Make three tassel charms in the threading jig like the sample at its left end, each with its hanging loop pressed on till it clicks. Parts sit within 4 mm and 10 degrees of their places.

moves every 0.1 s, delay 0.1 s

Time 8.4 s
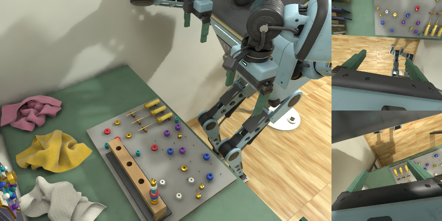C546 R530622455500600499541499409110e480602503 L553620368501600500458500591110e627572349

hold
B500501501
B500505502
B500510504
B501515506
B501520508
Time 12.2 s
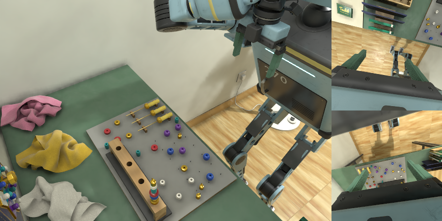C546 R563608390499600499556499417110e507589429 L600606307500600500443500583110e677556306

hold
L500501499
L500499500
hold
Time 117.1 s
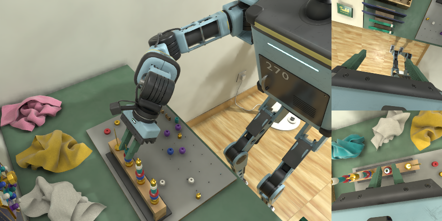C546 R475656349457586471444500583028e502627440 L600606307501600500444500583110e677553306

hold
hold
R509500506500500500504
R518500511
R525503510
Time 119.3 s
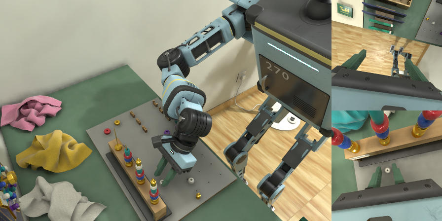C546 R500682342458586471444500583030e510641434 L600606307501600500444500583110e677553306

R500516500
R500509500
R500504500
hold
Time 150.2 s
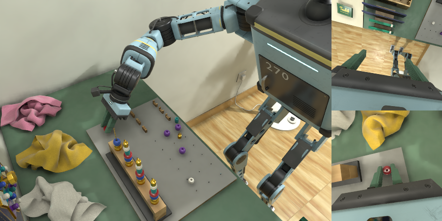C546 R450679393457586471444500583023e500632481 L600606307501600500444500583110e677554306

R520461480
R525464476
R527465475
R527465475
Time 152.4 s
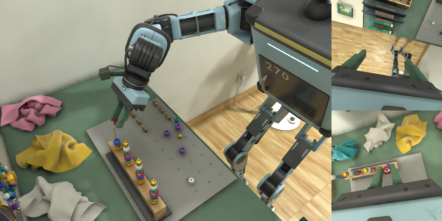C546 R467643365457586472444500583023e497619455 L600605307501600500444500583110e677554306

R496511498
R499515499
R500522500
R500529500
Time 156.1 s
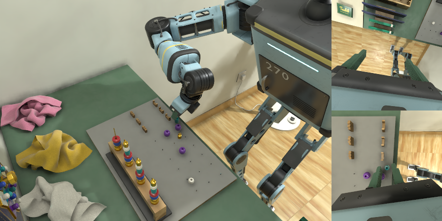C546 R514678408473593523565500576028e497626466 L600605307501600500444500583110e677553306

hold
R499509500e499497500
R498517501e498493501
R497518501e498492499
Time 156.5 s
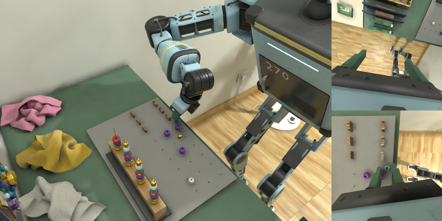C546 R514680408473593523565500576028e497626466 L600606307501600500444500583110e677554306

R498514500e499493498
R500509500e499495499
hold
hold
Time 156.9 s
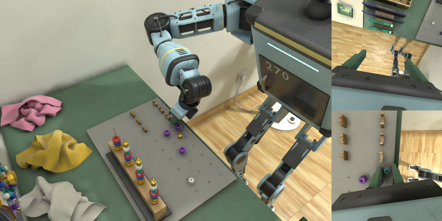C546 R513686408473593523565500576028e496623466 L600606307501600500444500583110e677554306

R500499500500500500482
hold
hold
hold
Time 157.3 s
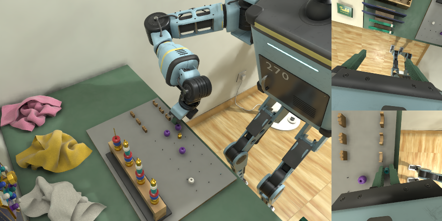C546 R513686409473593523565500576015e496623466 L600606307501600500444500583110e677554306

R500498499
R500490499500498500500e498489499
R498480498500496500490e496477500
R493472493500491500500e497474498
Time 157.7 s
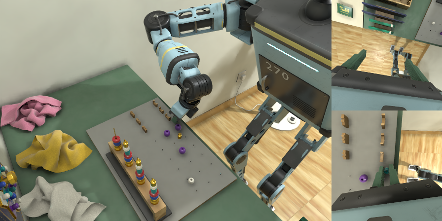C546 R513683408472593523564500577014e496621466 L600606307501600500444500583110e677554306

R487469487500485500500
R482473483500483500500
R480479481500482500500
R480482480500482500500
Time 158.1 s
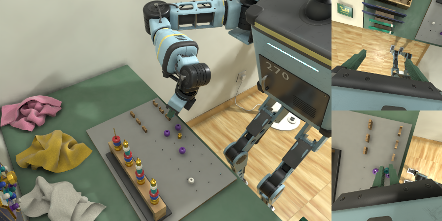C546 R506670402468593516543500590014e495610465 L600606307501600500444500583110e677554306

R479482480499482500500
R479482480499482500500
R479483480499481501500
R480483480499481501500
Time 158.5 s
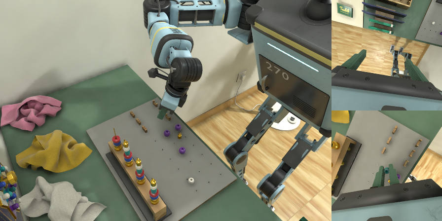C546 R498664394465594508521500598014e495607464 L600606307501600500444500583110e677554306

R480482480500482500500e500488499
R480482480500482500500e501486496
R480482480500482501500e501491496
R480482480499482501500e500499498
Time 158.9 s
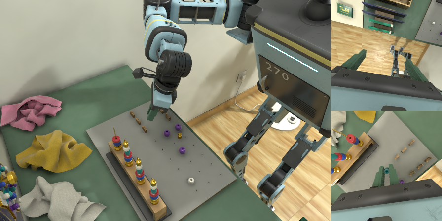C546 R489656385464593498493500600014e495602463 L600605307501600500444500583110e677554306

R481484480499481500500
R481483480499481500500
R480481480500482501500
R479482479500482501500
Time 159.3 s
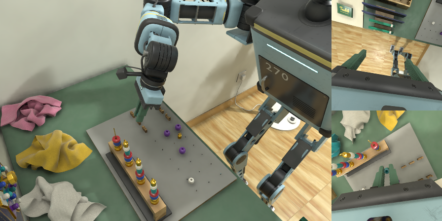C546 R481649377467593488467500594014e495601462 L600605307501600500444500583110e677554306

R478483479499483500500
R481488483499487500500
R485493488500491501500
R491496493500495501500
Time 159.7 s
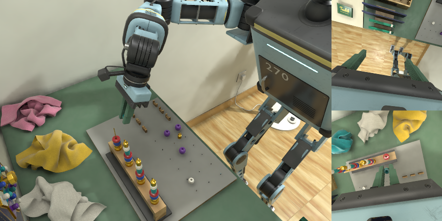C546 R473643369470594481447500585014e496599457 L600606307501600500444500583110e677554306

R495497497
R498499499
R499500499500499500500
R499500499
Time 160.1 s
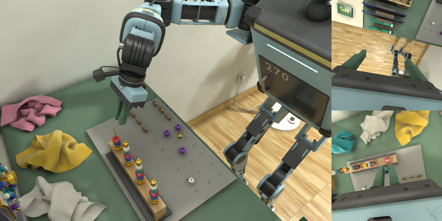C546 R471642367470593480444500583014e496599455 L600606307501600500444500583110e677554306

hold
hold
hold
R494501496
R488502493e502498491
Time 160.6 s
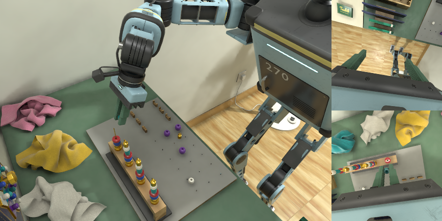C546 R470642367470593480444500583014e496599455 L600606307501600500444500583110e677554306

R487504492
R489505494
R494510497
R497511499
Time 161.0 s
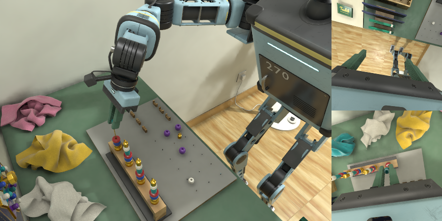C546 R466644364471594480444500583014e497599451 L600606307501600500444500583110e677553306

R499519500
R500525500
R500525500
R500520500500500500515
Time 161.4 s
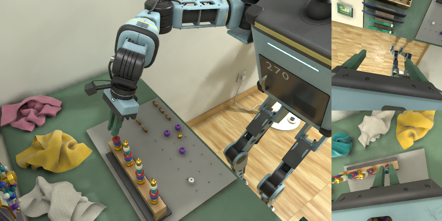C546 R465651364471593480444500583014e497603451 L600606307501600500444500583110e677553306

R500511500500500500512
hold
hold
hold
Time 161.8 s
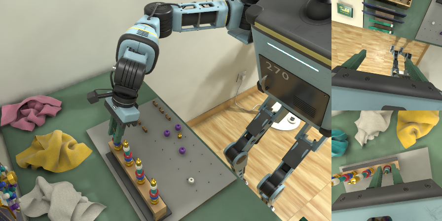C546 R465657364471593480444500583026e497606451 L600606307501600500444500583110e677553306

hold
R508499506500501500504
R517499511500503501500
R527500510499505501500e498495514
R534504505499508501500
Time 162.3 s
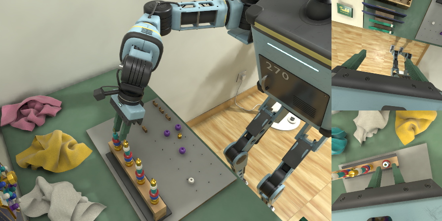C546 R470657367469593481446500584030e496606454 L600606307501600500444500583110e677553306

R539509494500511502500
R541515483500514503500
R542516478500516504500
R542516478500516504500
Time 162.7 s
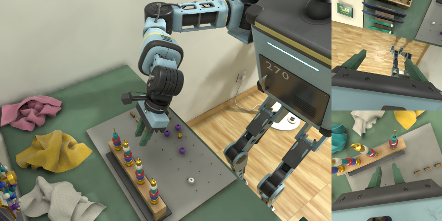C546 R486661363462591485462499592030e497606450 L600606307501600500444500583110e677553306

R543515478499516504500
R543516478499516503500
R543516478500516503500e522508455
R542516478500516504500
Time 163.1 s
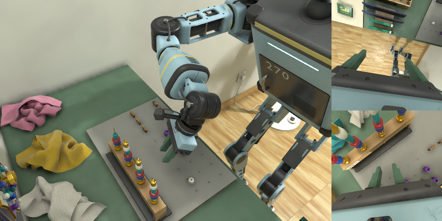C546 R507668352454589496488499599030e505611427 L600606307501600500444500583110e677553306

R539515479499515504500
R535515482499514503500
R524516489499510502500
R512515495500506502500
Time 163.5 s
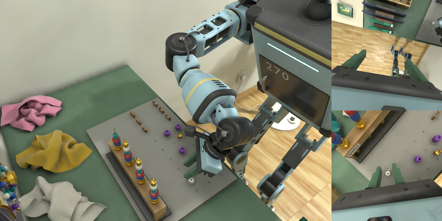C546 R521674345450586503506500600030e514615415 L600605307501600500444500583110e677554306

R503511498500503501500
R501505499
R500502500
hold
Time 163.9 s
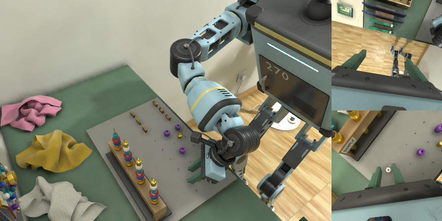C546 R522677344449586505510500599030e518618411 L600606307501600500444500583110e677554306

R500500500
hold
R500501500
R500510501
R499519501
R499520501
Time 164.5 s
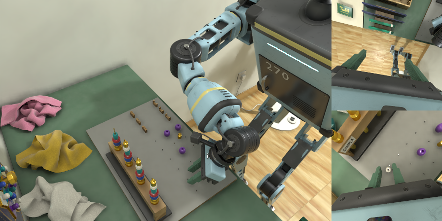C546 R522679345449586505510500599030e518619411 L600606307501600500444500583110e677554306

R499516500
R500509500
R501503500
hold
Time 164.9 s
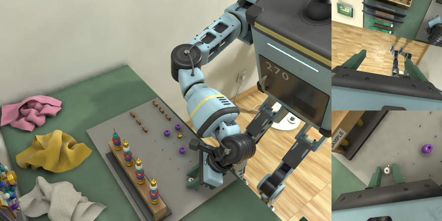C546 R522686345449586505510500599030e519623411 L600606307501600500444500583110e677554306

R500501500500500500481
hold
hold
hold
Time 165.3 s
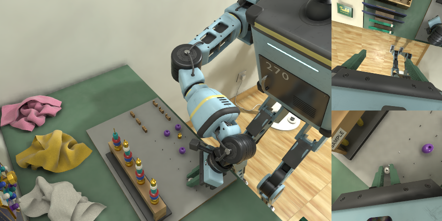C546 R522686345449586505510500599017e519623411 L600606307501600500444500583110e677554306

R500499500
R500490500500499500500
R498479501500498500490
R488470506500494500500e485478512
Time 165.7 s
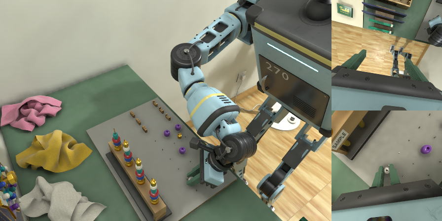C546 R522683345448586504509500600016e518622411 L600606307501600500444500583110e677554306

R477466512500490500500
R467466516500487500500
R462470519500486500500
R459472520500485500500
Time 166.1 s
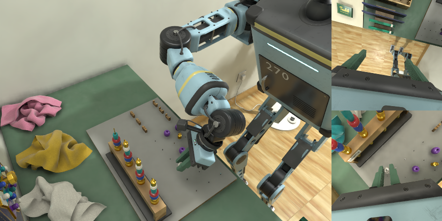C546 R511669350448586496493500600016e510612420 L600606307501600500444500583110e677554306

R459473520500485500500
R459472521500485500500
R460473521500485500500
R460473521500485500500e488484544
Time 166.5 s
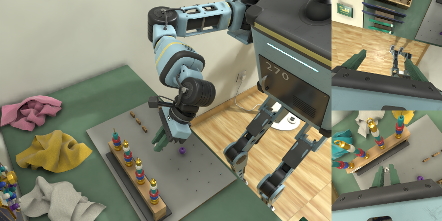C546 R494658359450586485471500596016e500605439 L600606307501600500444500583110e677554306

R460473520500485500500e491486543
R460473517499485500500e494488538
R462476514499486500500
R470482506500490501500
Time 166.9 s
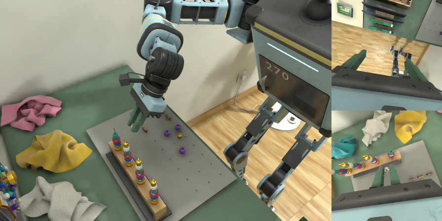C546 R477647367455586475451500587016e496599457 L600606307501600500444500583110e677554306

R480491498500494501500
R489496495
R495498497500499500500
R498499499
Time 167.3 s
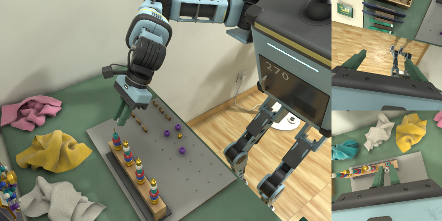C546 R469643367457586471444500583016e496598460 L600606307501600500444500583110e677554306

hold
R500500499
hold
hold
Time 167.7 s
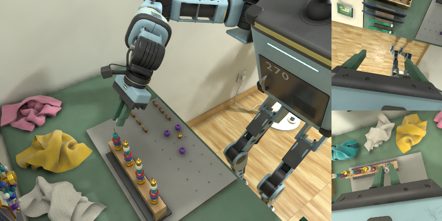C546 R469642366457586471444500583016e496598460 L600606307501600500444500583110e677554306

hold
R494501496
R488502493
R489505493
R493508496
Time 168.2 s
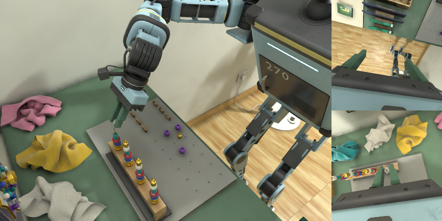C546 R466643365457586471444500583016e496598458 L600605307501600500444500583110e677554306

R497511498
R499513500
R500515500
R500516500500500500515
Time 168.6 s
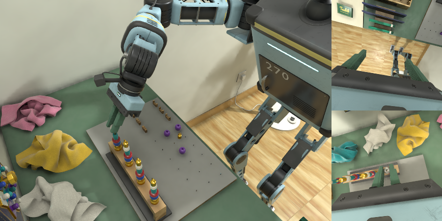C546 R465647364457586471444500583016e496601457 L600606307501600500444500583110e677554306

R500510500500500500512
hold
R501500500
hold
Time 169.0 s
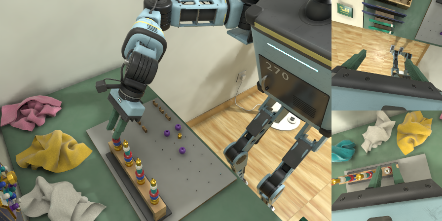C546 R465652364457586471444500583028e496603457 L600606307501600500444500583110e677554306

hold
hold
R508500506500499500500
R518500512500498500500
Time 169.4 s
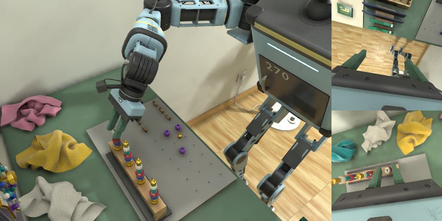C546 R465652364457586471444500583028e496603457 L600606307501600500444500583110e677554306

R528502517500496500500e498498521
R537507520500494500500e499498523
R541515521500491500500
R543521520500489500500
